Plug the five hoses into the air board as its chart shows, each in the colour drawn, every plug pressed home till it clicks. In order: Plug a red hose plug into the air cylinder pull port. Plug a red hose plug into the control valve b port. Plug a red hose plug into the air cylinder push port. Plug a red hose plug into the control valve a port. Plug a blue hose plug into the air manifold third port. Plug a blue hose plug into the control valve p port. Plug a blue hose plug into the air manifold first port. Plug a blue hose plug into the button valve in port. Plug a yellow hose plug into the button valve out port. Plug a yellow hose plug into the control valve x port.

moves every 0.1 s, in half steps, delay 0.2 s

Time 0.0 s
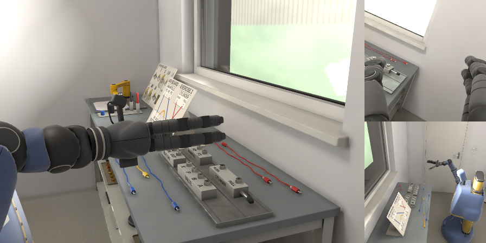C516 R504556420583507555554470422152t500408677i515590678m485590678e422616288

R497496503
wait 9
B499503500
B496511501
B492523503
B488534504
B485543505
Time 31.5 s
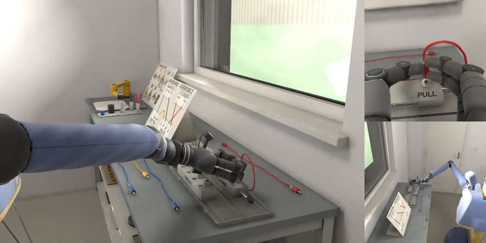C516 R547610503591531527525511404002t500486661i515507661m485514663e423549381

R498504501t500518488i500489492
R496504502t500520486i500487491m500480488
Rt500521485i500486490m500478487
R498502501t500522484i500485490
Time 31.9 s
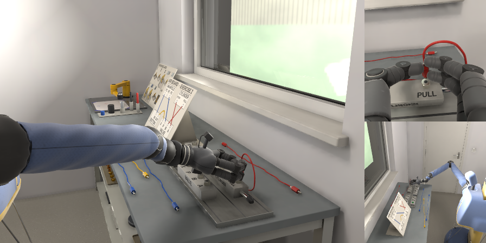C516 R547610503591530527525511404002t500486661i515507661m485514663e423550381

R497500499
hold
R497498497
R495498498
hold
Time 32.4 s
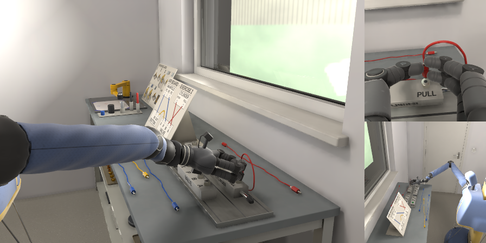C516 R546610503591530528525511404002t500486661i515507661m485514663e423550380

R496494500
R494496501
R495500502t500521485i500486490m500479487
R497502503t500518488i500489493m500481490
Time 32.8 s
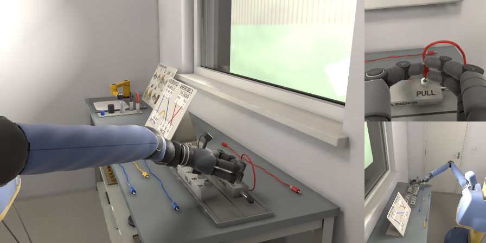C516 R546610502591530527525511404002t500486661i515507661m485514663e422550380

R499504503
Rt500520486i500487491m500480488
R501502502t500521485i500486490m500478487
R499500503t500522484i500485490
R497500503
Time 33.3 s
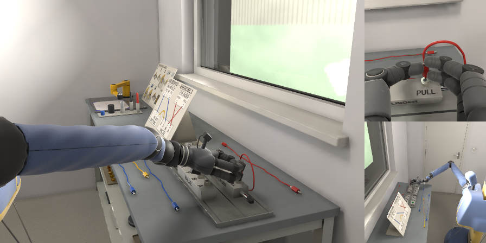C516 R546610502591530527525511404002t500486661i515507661m485514663e422550380

R495498504
R495496502
R495498502
R495496504t500521485i500486490m500479487
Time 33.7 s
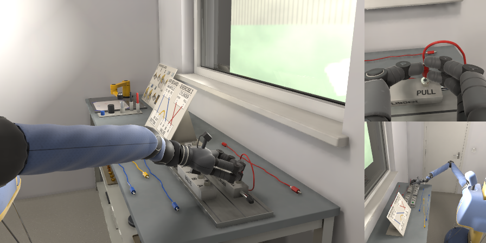C516 R546610502591531527525511404002t500486661i515507661m485514663e422550380

R495494504t500518488i500489493m500481490
R497496503t500517488m500482490
R498500501
R498504501
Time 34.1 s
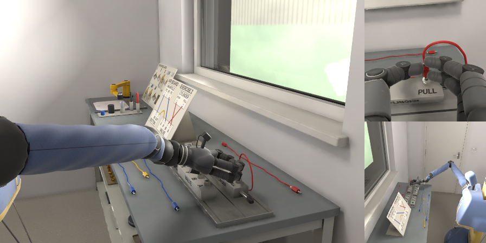C516 R545610503591531528525511404002t500486661i515507661m485514663e422550380

R498504501t500518488
R498506501t500520486i500487491m500480488
R499504498t500521485i500486490m500478487
R498502501t500522484i500485490
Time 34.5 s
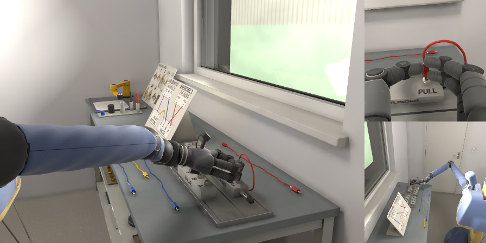C516 R545610503591530528525511404002t500486661i515507661m485514663e422550380

R499500503
R499500503498500501500
R499498503
R498498505
R498498505
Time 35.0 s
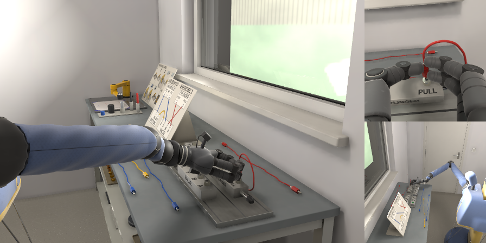C516 R545610503591531528525511404002t500486661i515507661m485514663e422550380

R499496507
R500498504
Rt500521485i500486490m500479487
R498500501t500518488i500489493m500481490
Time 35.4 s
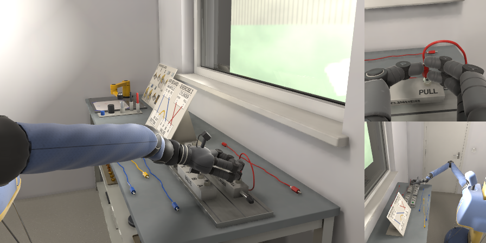C516 R545610504591531527525511404002t500486661i515507661m485514663e423550380

R497502499t500520486i500487491m500480488
Rt500518488i500489493m500481490
Rt500520486i500487491m500480488
R500502500t500521485i500486490m500479487
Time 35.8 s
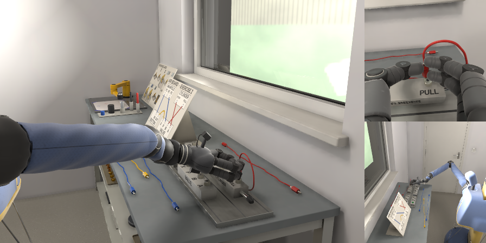C516 R545610504591531527525511404002t500486661i515507661m485514663e423550381

R501500502t500522484i500485490m500478487
hold
R502498499
R503496501
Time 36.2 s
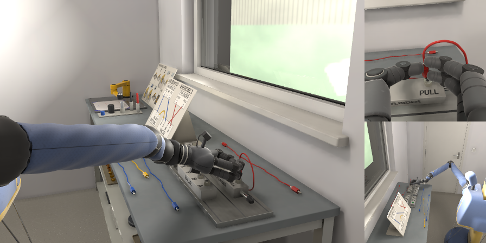C516 R545610504591531528525511404002t500486661i515507661m485514663e423550381

R502498504
R502496504t500521485i500486490m500479487
Rt500518488i500489493m500481490
R499498503m500482490
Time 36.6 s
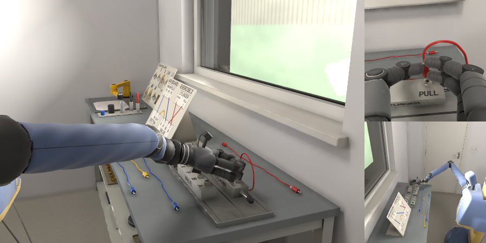C516 R546610504591531527525511404002t500486661i515507661m485514663e423550381

R495500502t500517489
R496502502t500518487i500489492
R496502502t500520486i500487491m500480488
Rt500521485i500486490m500478487
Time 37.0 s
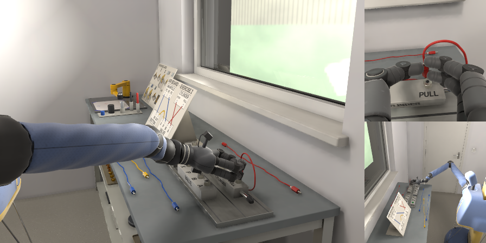C516 R546610504591531527525511404002t500486661i515507661m485514663e423550381

Rt500522484i500485490
R500500500
hold
R500498500
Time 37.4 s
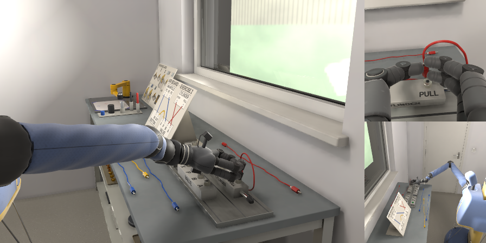C516 R546610504591530527525511404002t500486661i515507661m485514663e423550381

R501496497
R501498497
R502496499t500521485i500486490m500479487
R499496498t500518487i500489492m500481489
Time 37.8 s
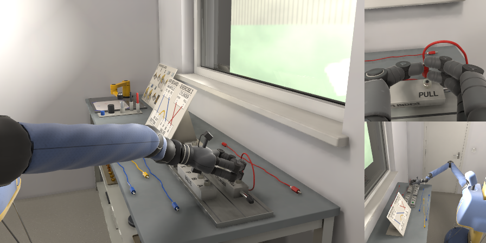C516 R547610504591531527525511404002t500486661i515507661m485514663e423550381

Rt500517488m500482490
R496500502i500489493
R497502503
R496504502t500518488
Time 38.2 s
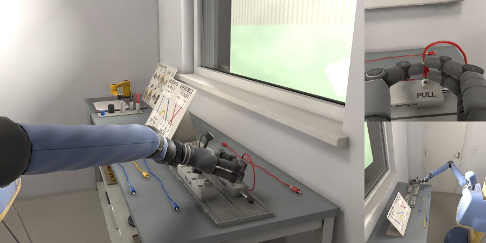C516 R547610503591531527525511404002t500486661i515507661m485514663e423550380

R497504499t500520486i500487491m500480488
Rt500521484i500486490m500479487
R496500502500500496500t500519487i500488492m500481489
R497502503503500492500t500517488i500490493m500482490
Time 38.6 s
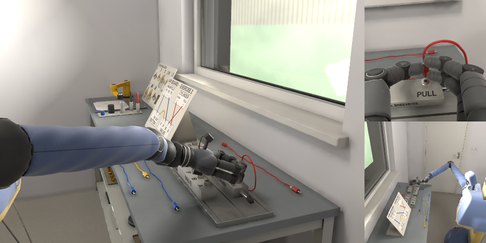C516 R547612503591531527525511404002t500486661i515506660m485514663e423551380

R498506501503500492500t500518488i500489493
R498506501501502493500
R499510503t500517488
R499510503501502497500
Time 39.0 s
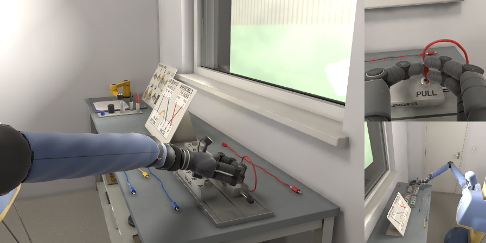C516 R547613503592526527525511404002t500486661i515506660m485514663e423554380

R499512503501500497500t500518488
R499514503500500496500t500520486i500487491m500480488
R498516501500500496500t500521484i500486490m500478487
R501518502500500496500t500522484i500485490
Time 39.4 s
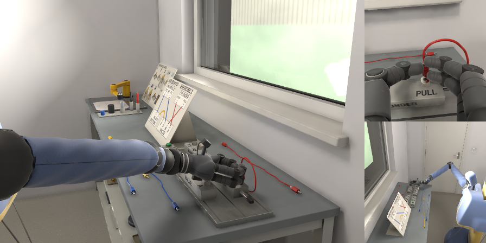C516 R547614503594523527525511404002t500486661i515506661m485514663e424556380

R501518502500502496500
hold
R501518502499500498500
hold
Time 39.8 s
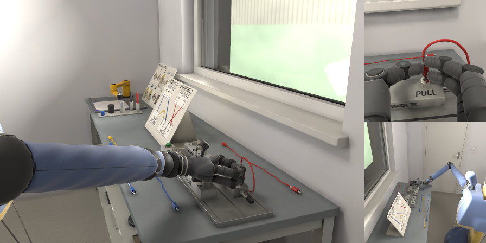C516 R547614503595520526524511404002t500486661i515506661m485514663e424558380

R498498501500500500500
hold
hold
hold
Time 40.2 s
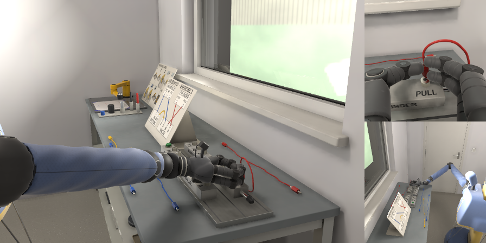C516 R547614503595519526524511404002t500486661i515506661m485514663e424558379

R499498503
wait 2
R499504503
R499510503
R499516503
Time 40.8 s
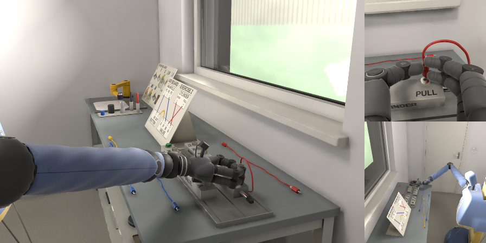C516 R547614503595519526524511404002t500486661i515506661m485514663e424558379

R501522502
R501524502
hold
hold
